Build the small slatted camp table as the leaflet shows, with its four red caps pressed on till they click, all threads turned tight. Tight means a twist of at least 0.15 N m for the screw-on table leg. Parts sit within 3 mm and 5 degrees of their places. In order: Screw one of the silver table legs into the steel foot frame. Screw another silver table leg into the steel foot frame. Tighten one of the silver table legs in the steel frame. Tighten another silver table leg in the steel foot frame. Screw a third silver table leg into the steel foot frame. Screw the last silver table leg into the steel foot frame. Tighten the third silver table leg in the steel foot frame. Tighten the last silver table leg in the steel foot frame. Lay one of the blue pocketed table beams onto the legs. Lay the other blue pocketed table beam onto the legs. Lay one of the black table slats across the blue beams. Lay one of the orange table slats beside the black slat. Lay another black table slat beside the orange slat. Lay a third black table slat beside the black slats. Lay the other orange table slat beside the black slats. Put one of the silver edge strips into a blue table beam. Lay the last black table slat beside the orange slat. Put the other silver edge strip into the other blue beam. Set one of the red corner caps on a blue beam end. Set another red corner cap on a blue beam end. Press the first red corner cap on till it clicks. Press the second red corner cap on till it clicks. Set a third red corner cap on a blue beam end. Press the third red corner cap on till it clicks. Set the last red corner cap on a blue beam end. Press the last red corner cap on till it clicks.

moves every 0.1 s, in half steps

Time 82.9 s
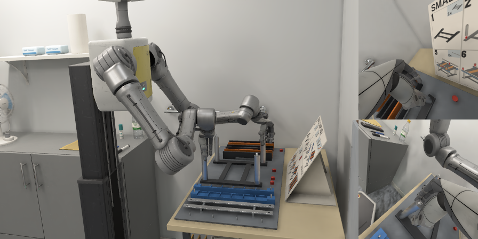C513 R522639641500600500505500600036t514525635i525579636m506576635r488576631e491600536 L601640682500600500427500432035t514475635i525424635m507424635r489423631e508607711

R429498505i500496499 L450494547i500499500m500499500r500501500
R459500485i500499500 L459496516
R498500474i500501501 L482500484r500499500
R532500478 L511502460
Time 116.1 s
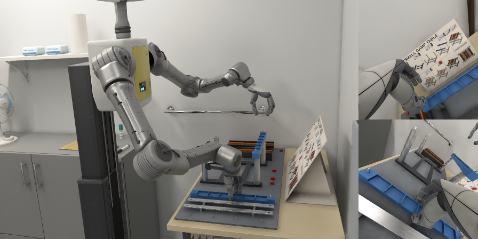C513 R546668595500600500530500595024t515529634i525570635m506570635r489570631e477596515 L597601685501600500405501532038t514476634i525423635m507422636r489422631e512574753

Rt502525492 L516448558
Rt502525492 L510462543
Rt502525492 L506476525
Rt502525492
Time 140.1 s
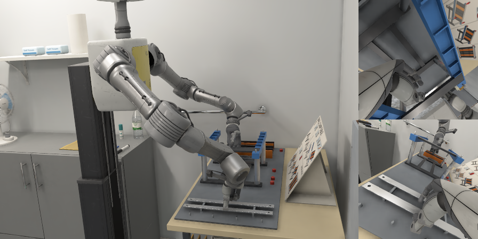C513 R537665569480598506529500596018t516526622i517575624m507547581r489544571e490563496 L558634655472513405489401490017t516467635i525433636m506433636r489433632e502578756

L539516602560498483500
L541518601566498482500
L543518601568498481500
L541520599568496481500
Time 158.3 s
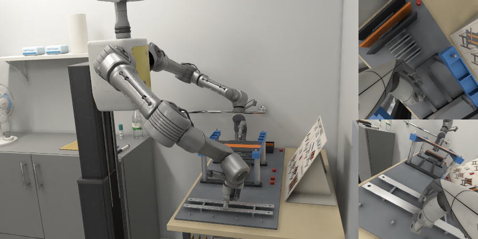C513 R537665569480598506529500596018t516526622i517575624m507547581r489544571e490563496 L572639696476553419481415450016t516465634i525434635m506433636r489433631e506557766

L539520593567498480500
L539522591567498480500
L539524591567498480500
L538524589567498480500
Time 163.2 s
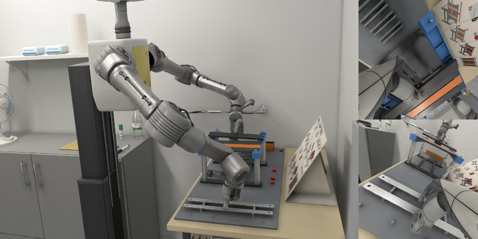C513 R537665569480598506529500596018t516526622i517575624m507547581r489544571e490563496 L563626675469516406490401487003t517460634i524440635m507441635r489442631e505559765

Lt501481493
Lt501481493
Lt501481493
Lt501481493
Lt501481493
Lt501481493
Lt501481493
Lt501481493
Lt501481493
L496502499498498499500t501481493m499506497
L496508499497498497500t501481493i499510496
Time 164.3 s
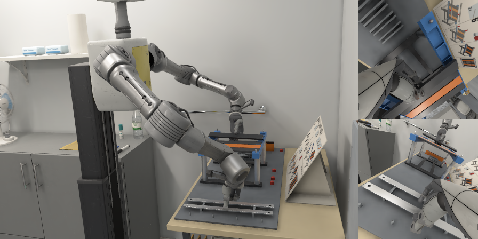C513 R537666569480598506529500596018t516526622i517575624m507547581r489544571e490563496 L563627675470515406490401487003t517460634i524440635m506441635r489442631e504560765

L496510499497498497500t501481493
L498510500t501481493
L498510499500498498500t501481493
L497508495t501481493
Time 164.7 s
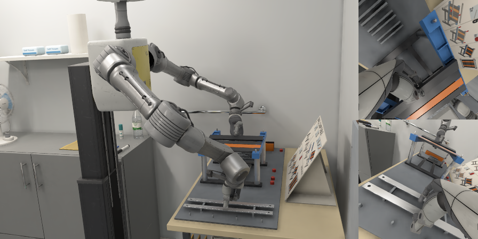C513 R537665569480598506529500596018t516526622i517575624m507547581r489544571e490563496 L563629675471515405488401488003t517460634i525440635m506441635r489442631e503561765

L496504493498500500500t501482493
L497506495490500502500t500482493
L498510499483500504500t500481493
L496512499481500507500t500482493
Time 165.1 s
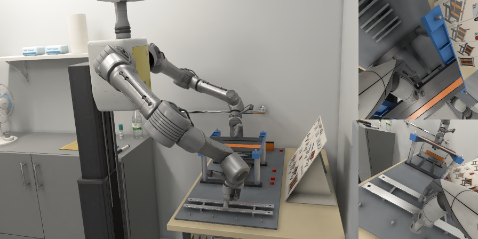C513 R537665569480598506529500596018t516526622i517575624m507547581r489544571e490563496 L563631675471508405490401494003t517460634i525440635m506441635r489442631e503565764

L498510499483500506500t500482493
L498506499488500503500t500482493
Lt500482493
L498496499500500500500t500482493
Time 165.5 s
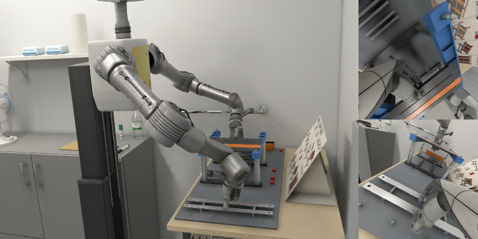C513 R537665569480598506529500596018t516526622i517575624m507547581r489544571e490563496 L563632675471499404493400503003t517460634i525440635m506441635r489442631e502569762

Lt500482493
L498498499t500485495i498508497m500505498r500501499
Lt500494498i499503499m500502499r500501500
L498500499t500501500i500499500m500499500r500499500
hold
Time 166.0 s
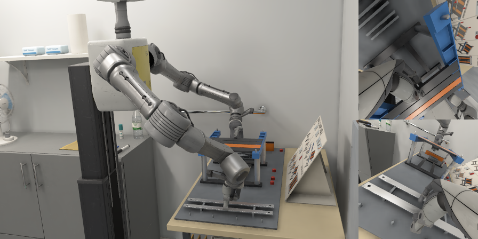C513 R537665569480598506529500596018t516526622i517575624m507547581r489544571e490563496 L563632675471499404493400503005t517461634i525439635m506440635r489441631e502569762

Li500499500m500499500r500499500
Lt500501500i500499500m500499500r500499500
L499498502t500502500i500497500m500497500r500497500
L503498522t499504500i500496500m500496500r500496500
L511498547502500500500
L523500569519500495500t500502500m500497500r500495500
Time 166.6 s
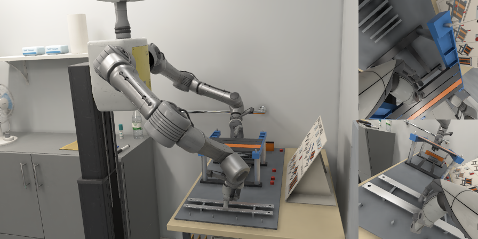C513 R537666569480598506529500596018t516526622i517575624m507547581r489544571e490563496 L564632678471499404493400503013t516464634i525435635m506436635r489438631e502568763

L530502579538498489500i500499500
L534504580554498485500
L533506578562498483500m501499501
L533506574566498482500
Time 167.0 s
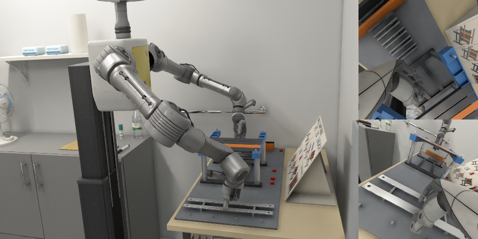C513 R537665569480598506529500596018t516526622i517575624m507547581r489544571e490563496 L571635696474534410484406469016t516465634i525434635m506434635r489433631e504556767

L533506574566498482500
L533508574566498482500
L534510572566498482500
L534512572566496482500
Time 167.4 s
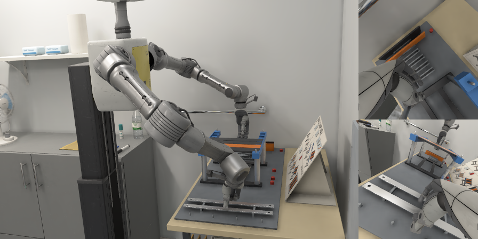C513 R537665569480598506529500596018t516526622i517575624m507547581r489544571e490563496 L579639714481574435475433430016t516466634i525434636m507434636r489433631e507550767

L534512570566496482500e526510481
L532514571566498482500e529520476
L531516569566498482500e530532470
L532522572563498480500e527544467
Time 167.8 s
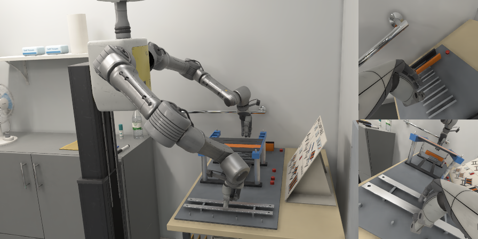C513 R537665569480598506529500596018t516526622i517575624m507547581r489544571e490563496 L587643730493597475470474408016t516466634i525434636m507434636r489433631e512553764

L533530578557498482500e524546465
L526542574538498489500e518540471
L518548564519500495500
L508546543
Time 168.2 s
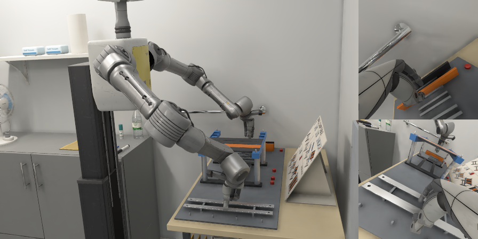C513 R537665569480598506529500596018t516526622i517575624m507547581r489544571e490563496 L593651747500600503470503405016t516466634i525434636m507434636r489433631e515560759

L501538522501500498500
L499522506
hold
hold
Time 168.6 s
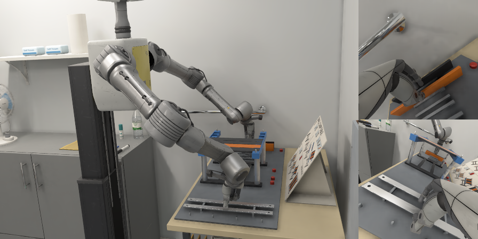C513 R537665569480598506529500596018t516526622i517575624m507547581r489544571e490563496 L594656750501600503470504405016t516466634i525434636m507434636r489433631e515563757

hold
hold
L498514500t500497500i500503500m500504500r500502501
L498530500498500500500t501495500i500505500m500506500r500504501
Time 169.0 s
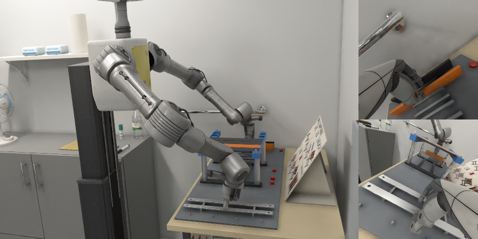C513 R537665569480598506529500596018t516526622i517575624m507547581r489544571e490563496 L594659750501600503470504405013t516464634i525435636m507436636r489434631e515564757

L498534500i500505500m500506500r500504500
L498524499t501496500i500506499m500506499r500506500
L496512501t501496500i500506500r500506500
Lt500500499i500502500m500501499r500505500
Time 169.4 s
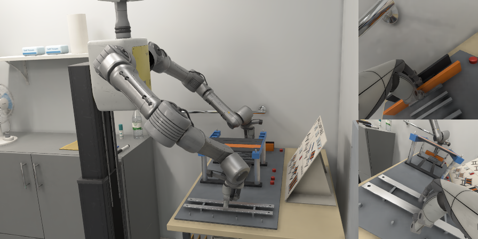C513 R537665569480598506529500596018t516526622i517575624m507547581r489544571e490563496 L594663750501600503470503405005t516462635i525441636m507441636r489441632e515567755

Lt501492497i499503498m499502499r500505500
Lt502484494i498506496m499504498r500503499
L498498499t502478492i498509496m500505498r500504498
Lt502479493m500505498r500505498
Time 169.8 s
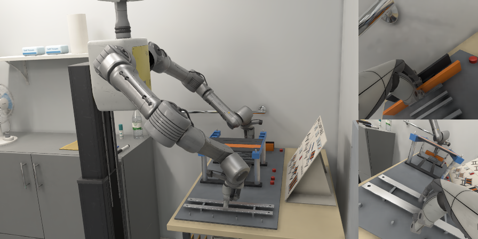C513 R537666569480598506529500596018t516526622i517575624m507547581r489544571e490563496 L594663750501600503470503405004t517461634i525441635m506441635r489442632e515567755

L498492499t502480493r500504498
L497474495t502481493
L494450485t502481493r500505498e505470513
L488432458498500500500t502481493
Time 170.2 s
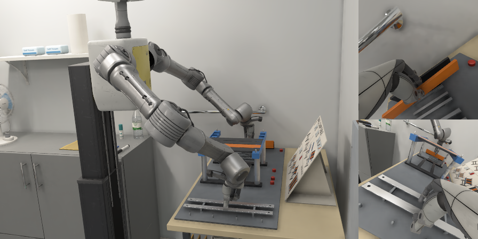C513 R537665569480598506529500596018t516526622i517575624m507547581r489544571e490563496 L593657748501600503470503405003t517460634i525441635m506441635r489443632e515564757

L480424435492500502500t501481493r500503498
L477410430475500508500t501481493i498510496r500503499
L473398441458502514500t501481493
L473392447448504517500t501481493e483414541
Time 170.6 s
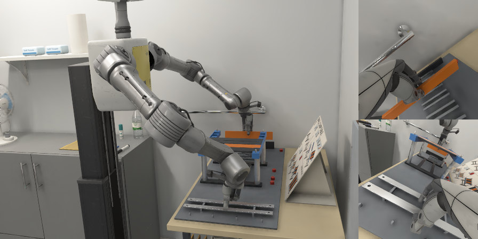C513 R537666569480598506529500596018t516526622i517575624m507547581r489544571e490563496 L588639734495598483470482406003t517460634i524440635m506441635r489443632e513554763

L473392447444504516500t501481493e480412538
L475392446442502516500t501481493r500504498e482418529
L472396445443502518500t501481493
L470408437441504519500t501481493
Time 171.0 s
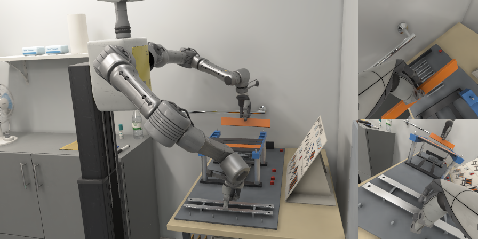C513 R537665569480598506529500596018t516526622i517575624m507547581r489544571e490563496 L582617721484583446473444422003t517460634i524440635m506441635r489443631e508536770

L466428428437504520500t501481493r500503499
L462462419434504518500t501481493
L458496411434504518500t501481493
L457534408436504518500t501482493
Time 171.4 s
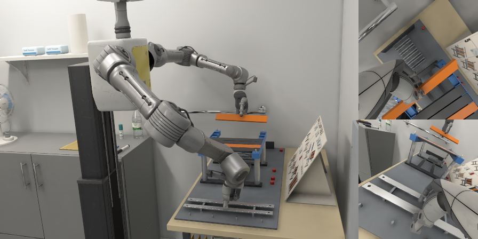C513 R537665569480598506529500596018t516526622i517575624m507547581r489544571e490563496 L574611703474549417480413455003t517460634i524440635m506441635r488443632e504534772

L457556408442502516500t500482493
L461562417450502514500t500482493m500504498
L470554435462502511500t500482493
L480546462477500506500t500482493
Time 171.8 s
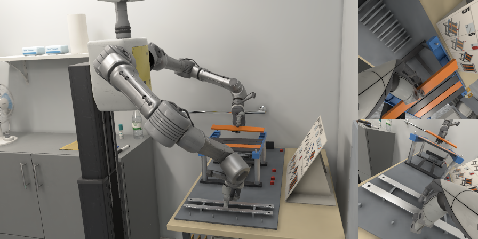C513 R537665569480598506529500596018t516526622i517575624m507547581r489544571e490563496 L567622688469517406489402486003t517460634i524440635m507441635r488443632e505551769

L490536484t500482493
L495520495t500482493r500504498
Lt500482493
Lt500482493
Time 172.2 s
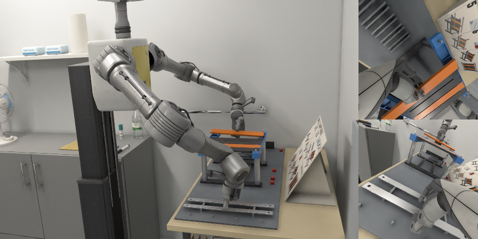C513 R537665569480598506529500596018t516526622i517575624m507547581r489544571e490563496 L567626687470516406489401487003t517460634i524440635m507441635r488443631e504555767

Lt500482493r500503499
Lt500482493
Lt499482493
Lt499482494
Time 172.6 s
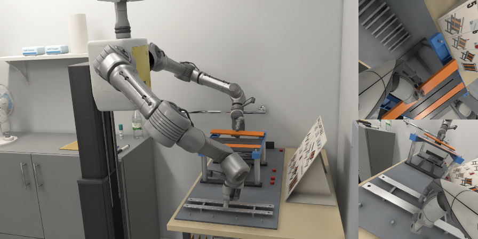C513 R537665569480598506529500596018t516526622i517575624m507547581r489544571e490563496 L567626687470516406489401487003t517460634i524440635m507441635r488443632e504555767

Lt499482494r501504498
Lt499482493
Lt499482493
Lt499482493r500503499
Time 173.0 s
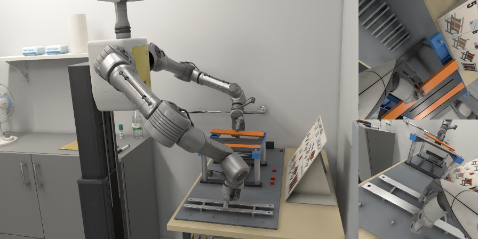C513 R537665569480598506529500596018t516526622i517575624m507547581r489544571e490563496 L567626687470516406489401487003t517460634i524440635m507441635r489443631e504555767

L498502500500500498500t499482493
L498506500501498494500t499482493
L498510499501498494500t499482493r500504498
L498510499t499482493
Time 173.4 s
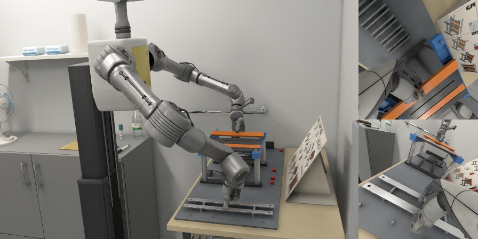C513 R537665569480598506529500596018t516526622i517575624m507547581r489544571e490563496 L567628687471517406486402487003t517460634i524440635m507441635r489443631e503556767

L498510499500500498500t499482493
L497506495t499482493
L496504491498500500500t499482493
L496506493490500502500t498482493
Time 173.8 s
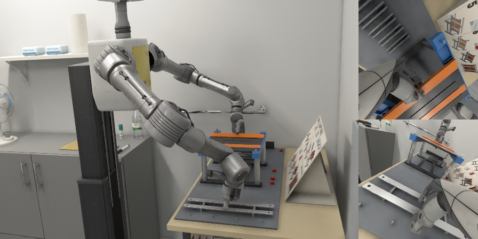C513 R537665569480598506529500596018t516526622i517575624m507547581r489544571e490563496 L567630686471516406486402488003t517460634i524440635m507441635r489443631e503557767

L498510499483500504500t498482493m500504499
L496512501481500507500t498482493
L498510500483500506500t498482493
L498504499t498482493
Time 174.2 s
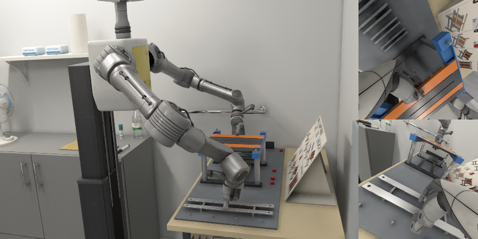C513 R537665569480598506529500596018t516526622i517575624m507547581r489544571e490563496 L567632686471502404490401501003t517460634i524440635m507441636r489443631e503564764

L498500499496500501500t498482493
Lt498482493
Lt498482493
R496500499t500502500i500498500 Lt498486495i499508497m499503499r500503499
R496506499t501505500i501495500 L498500499t499494498i500503499m500501499r500501500
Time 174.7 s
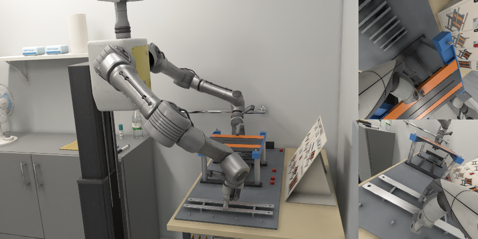C513 R537666569480598506529500596018t516527622i517575624m507547581r489544571e490563496 L567632686471501404490401502003t517460634i524440635m507441636r489443631e503564764

R494514499t501505500 Lt500501500i500499500m501500500r500499500
R494516501t501505500i501495500 Lm500499500
R496512499500502500500t501505500i500495500 L498498499i500499500m500499500
R498506499t501505500i500495500 Lt500501500i500499500m500499500r500499500
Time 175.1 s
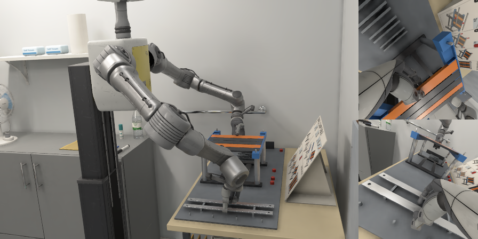C513 R537669570480598506530500595009t517533622i518569624m507547581r489544571e490566497 L567632686471501404490401501007t517462634i525438635m507440636r489442632e503565764

Rt501505500i500495500 L499498502t500502500i500497500m500497500r500497500
Rt500501500i500499500 L505496521t499505500i500496500m500494500r500494500
Rt500504499i501496498m500500499r500500499 L513496544502500500500i500496500r500492500
Rt500505498i501494497m500500497r500500497 L521498563519498495500t500502500
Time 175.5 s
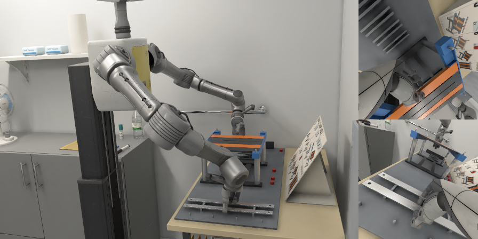C513 R537669569480598506530500595006t517535622i518567624m507547580r489544571e490566497 L568632691471502404490401501015t516466634i525435635m507435636r489436632e503564764

Rm500500496 L524502566541498490500
Rt500506498r500500497 L526504564556498484500t500499500m499499500
Rm500500497r500501497 L524504558564498482500
L524504556566496482500
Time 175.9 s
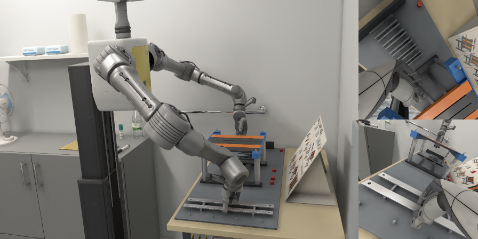C513 R537669570480598506530500595005t517535622i518567623m507547576r489544567e490566497 L574635705474537411481408467016t516466634i525433635m506433636r489433632e505553768

L525506554566496482500
L525508554566496482500
L525510552566496482500
L524510550566496482500
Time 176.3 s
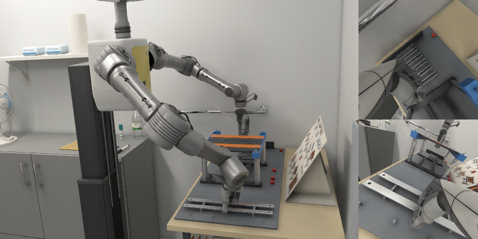C513 R537669569480598506530500595006t517535622i518567623m507547575r489545566e490566497 L580638718483576438473435429016t516466634i525433635m506433636r489433632e507547768

L524512548566496482500
L524512548565498480500
L524516550568498481500e533538467
L524518550568496481500e538544460
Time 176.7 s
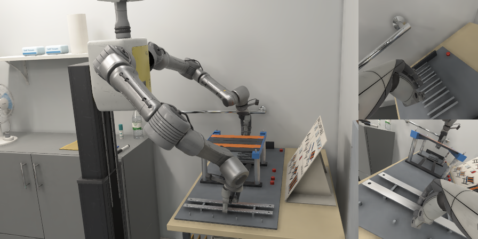C513 R537669569480598506530500595005t517535622i518567623m507547575r489545566e490566497 L586642731495598479469478408016t516465634i525433635m506433636r489433632e512552764

L526518549566496482500
L527526561558498484500
L529536575546498487500
L523544579529498491500
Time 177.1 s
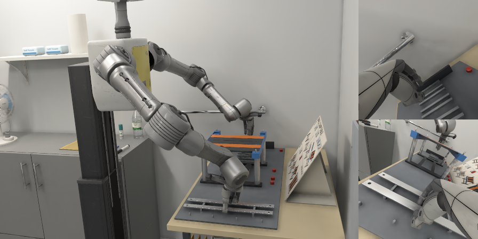C513 R537669569480598506530500595006t517535622i518567623m507547575r489545566e490566497 L593647746505598519471519406016t516465634i525433635m506433636r489433632e517561756

L516544572e504522485
L510538551
L505532530
L500520510
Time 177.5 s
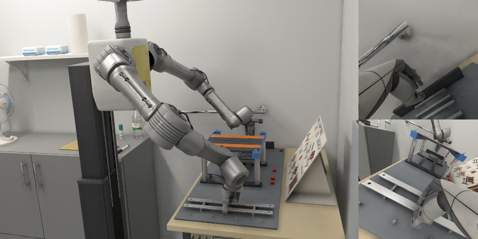C513 R537669570480598506530500595006t517535622i518567623m507547575r489545566e489566497 L596656757507597524471524407016t516465634i525433635m506433636r489433632e517565754

hold
hold
hold
hold
L499516502t500498500i500503500m500504499r500504500
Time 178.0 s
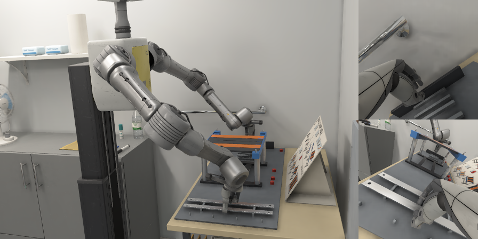C513 R537669569480598506530500595006t517535622i518567623m507547575r489545566e489566497 L596657758507597524472525407016t516465634i525433635m506433636r489433632e517566754

L499530506t501496500i500505500m500506499r500506500
L499532506i500505500r500506500
L499522506t501496500i500506500m500504500r500506500
L499512502t501497501i500506500m500504501r500506500
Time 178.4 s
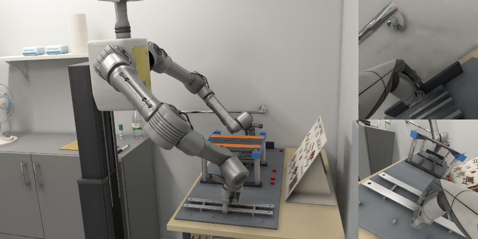C513 R537669569480598506530500595006t517535622i518567623m507547575r489545566e490566497 L597663759507597524471525407007t516462634i525439636m506439635r489439632e517570751

Lt500501500i500506499m500504500r500501499
Li500501500m500505500
Lt501492498i499503499m500501499r500502499
Lt502483495i499506497m500501498r500501500
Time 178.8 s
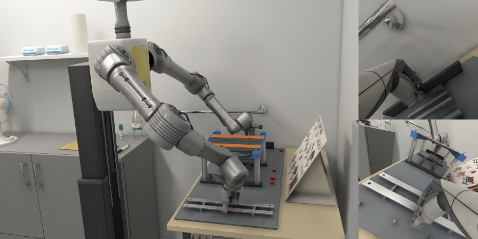C513 R537669569480598506530500595006t517535622i518567623m507547575r489545566e490566497 L597663759507597524471525407006t516464635i525442636m506442636r489441631e517570751

Lt503477492i498511495m500503497r500502499
L498496499t502478492i498512495m500505497r500504499
R498492499 L498484500t502479493r500504498
R498484499 L498472500t502479493
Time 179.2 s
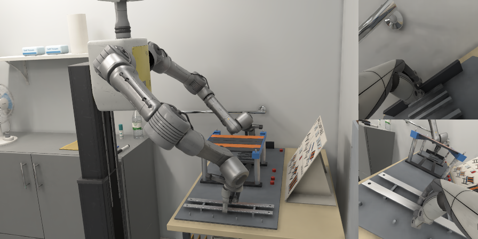C513 R537668569480598506530500595005t517535622i518567623m507547575r489545566e489565496 L597663759507597524471525407003t517461634i526442635m507441635r489441632e517570751

R498472500 L497464497t502479493
R496462501t501507498i501494498m500501498r500500499 L492460485498500500500t502479492e503474514
R496456501t501508498i501493498r500500498 L478458452490502502500t502479492r500502499e500470518
R498458499t501509497i501492497m500500497 L463452416481502505500t502479492e495468522
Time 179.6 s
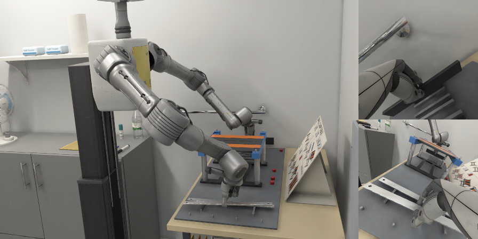C513 R537662570480598506530500595005t517536622i518567624m507548573r489545565e489561494 L595655755507598521471522407003t517461635i526442636m507441635r489441631e517564755

R498472499t501509497i502491496m500500497r500501498 L457440399465502509500t502479492e491458529
R498490499t501510496i502489495r500501498 L459430401452502514500t502479492e488444534
Rt501511496m500501498r500501498 L468424419441502519500t502479492
Rt501512496i502488495m500501498r500501498 L477422438433504522500t502479492
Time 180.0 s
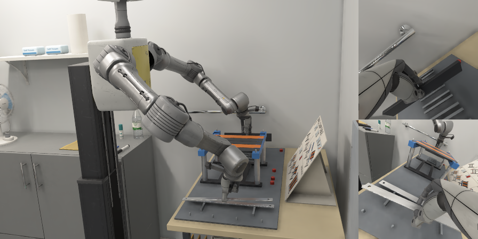C513 R537658569480598506530500595005t517536622i519567624m507548571r489546563e489559493 L588644736501600496469496405003t517461635i526442636m507441635r489441631e513553763

Rt501512496m500501498r500501498 L482422451429504521500t502479492
L485420456427504522500t502479492
L486420460429504521500t502479492
L488422458429504519500t502479492
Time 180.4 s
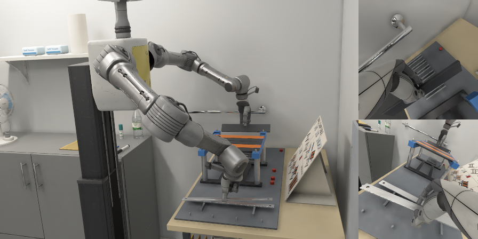C513 R537658570480598506530500595005t517536622i519567625m507549568r489547561e489559493 L583629725485585450471448420003t517461635i526442636m507441635r489441631e508539770

L487428456429504519500t502479492m500505498
L481440449429504519500t502479492
L470472437431504519500t502479492
L459508426434504518500t502479492
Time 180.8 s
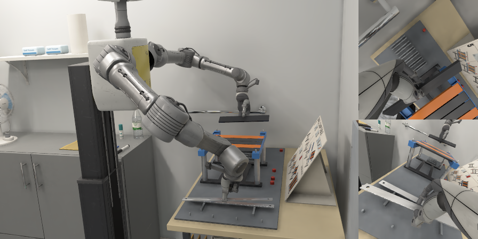C513 R537658569480598506530500595005t517536622i519567625m507549568r489547561e489559493 L579614711473543414481410461003t517461635i526442636m507441635r489441631e506537771

L458540430451502512500t502479492
L461556442467502508500t502479492e501562485
L472554462483502504500t502479492
L485540479492500502500t502479492
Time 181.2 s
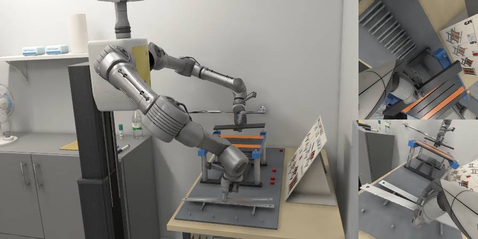C513 R537658570480598506530500595005t517536622i519567625m507549568r489547561e489559493 L571623699469517406487402486003t517461635i526442636m507441635r489441631e505549769

L491522490t502479492
Lt502479492
L498498499500500500500t502479492r500503499
Lt502479492
